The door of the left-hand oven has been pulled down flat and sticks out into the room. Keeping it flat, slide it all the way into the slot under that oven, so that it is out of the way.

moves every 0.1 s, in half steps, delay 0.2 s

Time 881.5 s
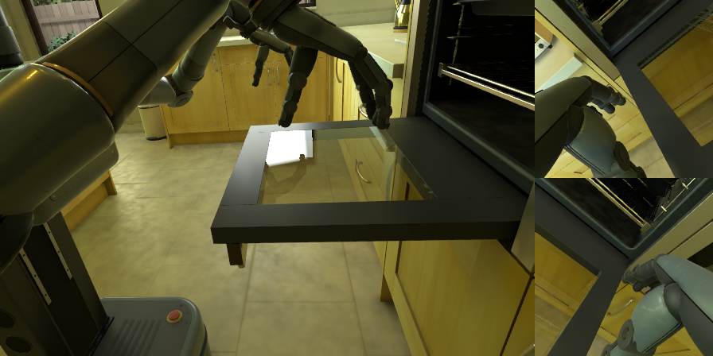C527 R519532352501600500600499492096t517487622i529606624m506607625r482607621e445525289 L505540473500600500400500507096t517513622i529394623m506393625r482393621e422549514

hold
R490500508
R478500522
R460500538
R442500554
R432500564e508482510
R426502568e502452508
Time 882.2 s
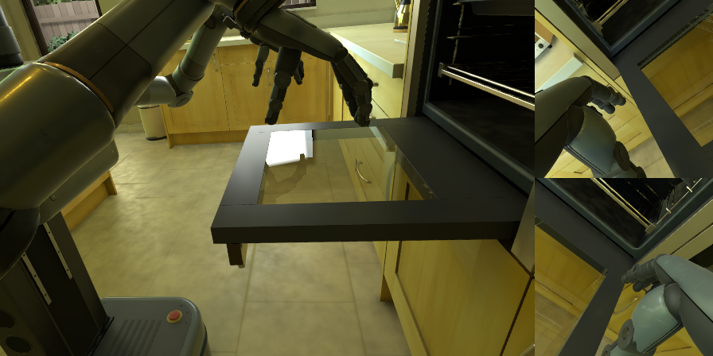C527 R513532357501600500600499492096t517487622i529606623m506607625r482607621e446525289 L505540473500600500400500507096t517513622i529394623m506393625r482393621e422549514

R426504568e502442512
R424506568e504444516
R426508568e508444526
R426508570e514450536
R424512570e514450542
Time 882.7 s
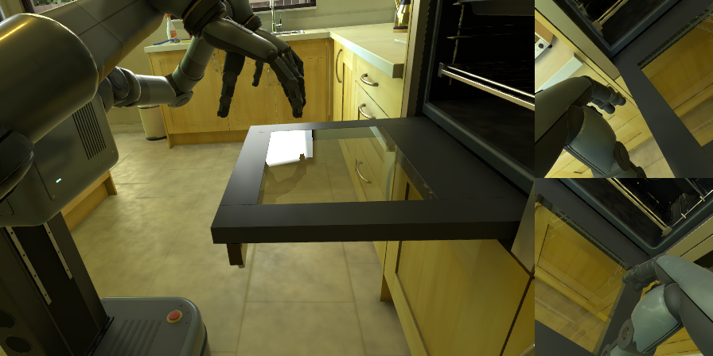C527 R493533376501600500600499492096t517487622i529606623m506607625r482607621e447514293 L505540473500600500400500507096t517513622i529394623m506393625r482393621e422549514

R426516568e514450548
R426520566500500500500e512444554
R428524566e516454562
R430532566e514458568
R432542564500500502500e514464574
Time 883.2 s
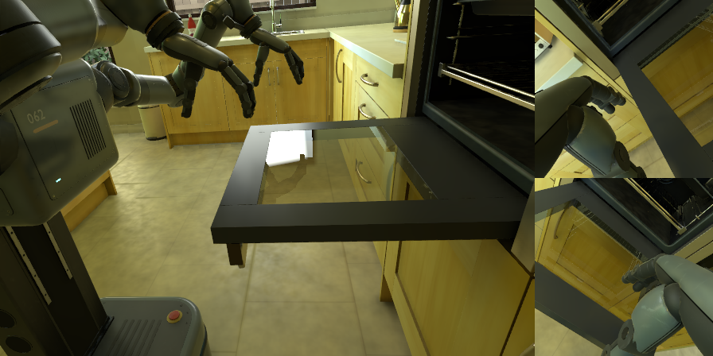C527 R473537395501600500600499493096t517487622i529606623m506607625r482607621e451500304 L505540473500600500400500507096t517513622i529394623m506393625r482393621e422549514

R438556558e518482574
R446568552500500500500e522502574
R460578542e522516570
R476588532
R490594522
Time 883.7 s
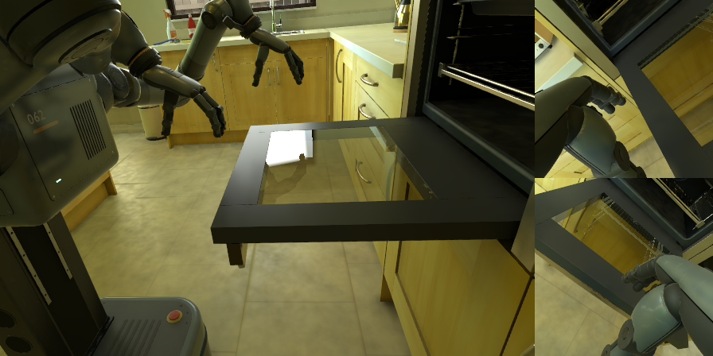C527 R457550410500600499600500493096t517487622i529606623m506607625r482607621e455493324 L505540473500600500400500507096t517513622i529394623m506393625r482393621e422549514

R504594512
R514576506
R518552500
R514528498
R506510498
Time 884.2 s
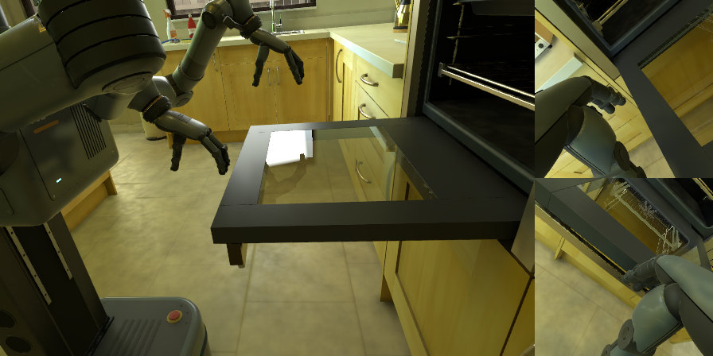C527 R456574416500600500600500493096t517487622i529606623m506607625r482607621e461502335 L505540473500600500400500507096t517513622i529394623m506393625r482393621e422549514

hold
hold
R512500500
R524500498e498494490
R530500498
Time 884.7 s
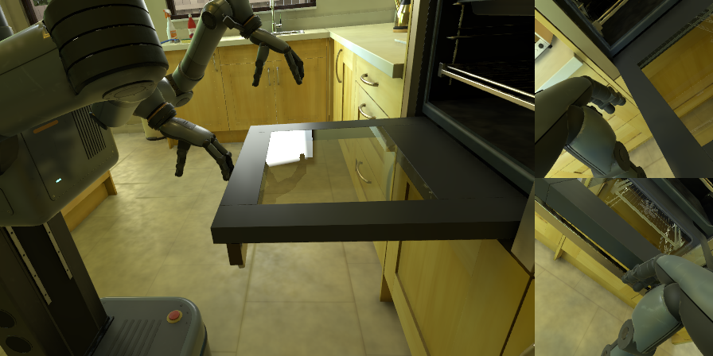C527 R457577416500600500600500493096t517487622i529606623m506607625r482607621e461504334 L505540473500600500400500507096t517513622i529394623m506393625r482393621e422549514

R536500498
R556502496500500498500m500507499
R582504494500500496500m500510498
R602506494500500496500m500512497e498504476
R612504492500500496500m500512497e498504480
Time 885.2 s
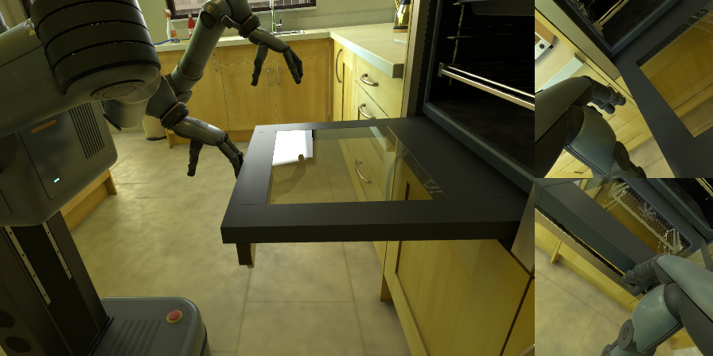C527 R467577415502600500600498493096t517487622i529606623m506600627r482606621e461504332 L504539473500600500400500507096t517513622i529394623m506393625r482393621e422549514

R616504490500500494500m500513496e500508482
R618502490500500492500m500513496e502512488 L500500500
R618502490500500490500m500513496e502510494
R618502490500500490500m500513496e502510500
R616500490500500490500e504514506
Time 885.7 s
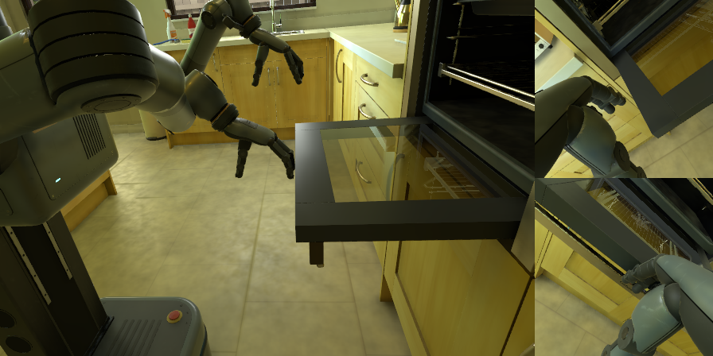C527 R495579413507600499599493492096t517487622i529606623m506604625r482607621e461506328 L505540473500600500400500507096t517513622i529394623m506393625r482393621e422549514

R616500490500500490500e506518510
R618500490500500490500e506516516
R616500490500500488500m500510497e506518520
R614500492500500488500e508526528
R606500492500500490500m500509498e506526528
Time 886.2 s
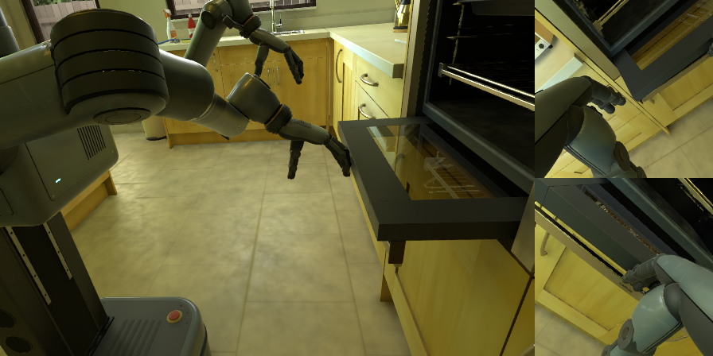C527 R525580411514599499599486493096t517487622i529606623m506607624r482607621e462510330 L505540473500600500400500507096t517513622i529394623m506393625r482393621e422549514

R588498492500498492500e506522528
R568496494e504518524
R546498496500500496500m500505499e502514518
R530500498m500502499e502512516
R524500498m500497501e500506512
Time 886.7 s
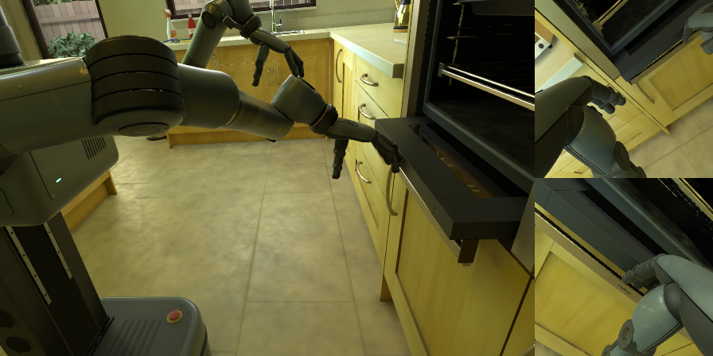C527 R548580409520598498598480493096t517487622i529606623m506613623r482607621e464516337 L505540473500600500400500507096t517513622i529394623m506393625r482393621e422549514

R522500496m500497500
R518504496
hold
Rm500509498
Ri500502499m500511498
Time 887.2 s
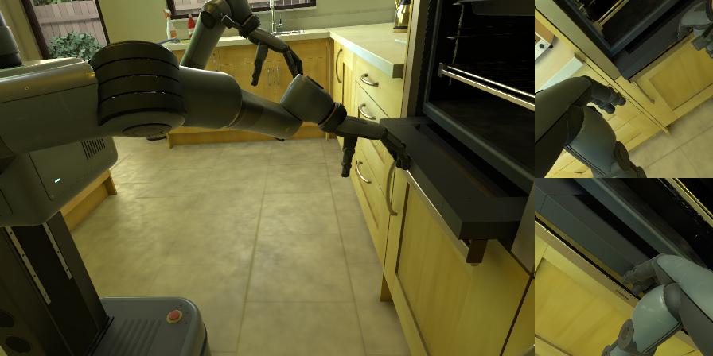C527 R552580409522597498597478493096t517487622i529605624m506601625r482607621e464517340 L504539473500600500400500507096t517513622i529394623m506393625r482393621e422549514

R506506496i500503499m500512498
R492506498500500506500m500513497 L504502500
R472506498m500514497
R442500496502500508500
R416492496502500508500i500499500m500501500
R404484492500500508500m500494501e490464452
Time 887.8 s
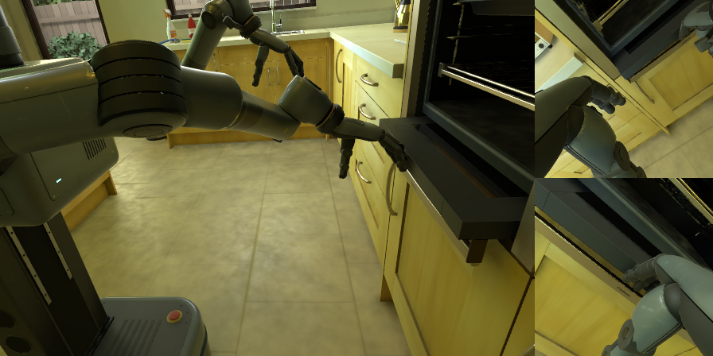C527 R550581409521598498597479493096t517487622i529607623m506612624r482607621e464516339 L505540473500600500400500507096t517513622i529394623m506393625r482393621e422549514

R404482488500500508500m500493502e488462454
R408480484500500508500m500495501e486464456
R414478482500500508500e484468458
R434480484500500506500m500499500e486474468
R454486488
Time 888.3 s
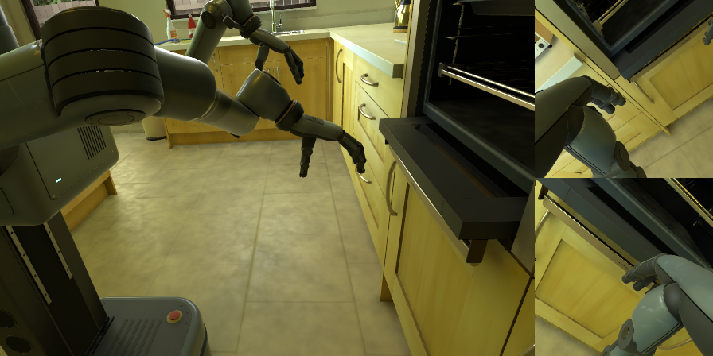C527 R528577407516599499598484492096t517487622i529606623m506609624r482607621e461508326 L505540473500600500400500507096t517513622i529394623m506393625r482393621e422549514

R476492494
hold
hold
R500500500500500502500
hold
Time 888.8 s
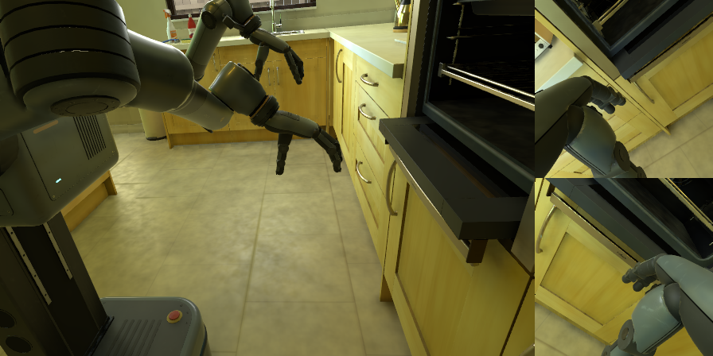C527 R516573404513599499599487493096t517487622i529606623m506608624r482607621e459504321 L505540473500600500400500507096t517513622i529394623m506393625r482393621e422549514

hold
hold
hold
hold
hold
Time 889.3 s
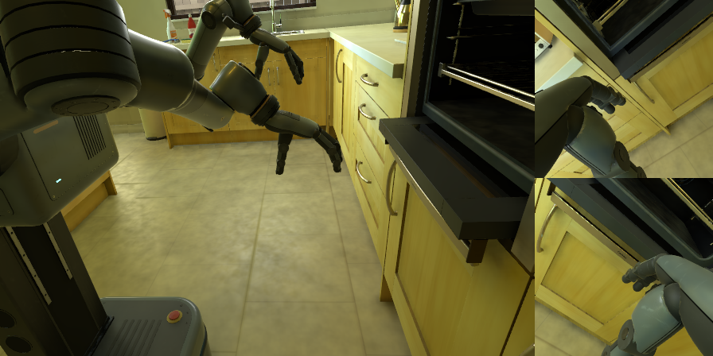C527 R516573404513599499599487493096t517487622i529606623m506608624r482607621e459504321 L505540473500600500400500507096t517513622i529394623m506393625r482393621e422549514

hold
hold
hold
hold
hold
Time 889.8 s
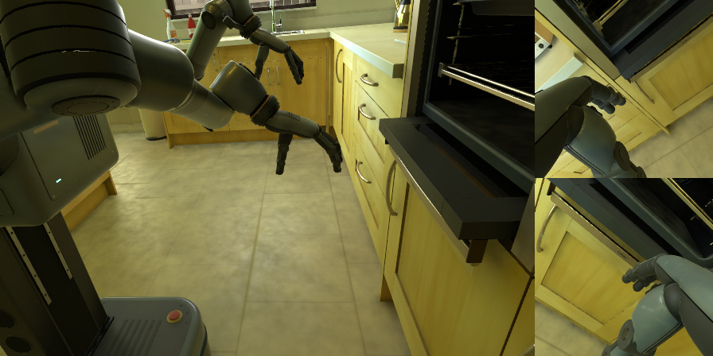C527 R516573404513599499599487493096t517487622i529606623m506608624r482607621e459504321 L505540473500600500400500507096t517513622i529394623m506393625r482393621e422549514

done
